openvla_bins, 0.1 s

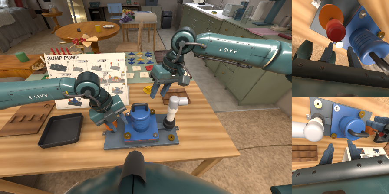R 47 -12 469, -27 69 67, -85 15 -51, 40. L -104 110 473, 27 69 68, 85 -50 17, 40. Base. Camera 545, 0 -72 -70

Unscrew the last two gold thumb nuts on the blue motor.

128 127 141 116 148 146 92 131 132 127 141 148 149 93 128 128 128
